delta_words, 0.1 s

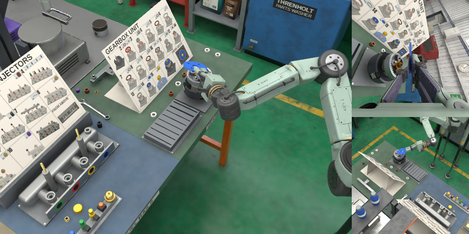R 78 936 999, -32 25 91, 22 -92 33, 5. Base. Camera 1143, -1 77 64, 100 1 0

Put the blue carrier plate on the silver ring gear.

R right 11 down 19 away 16 tipaway 11 tipright 7 close 4 B500500500
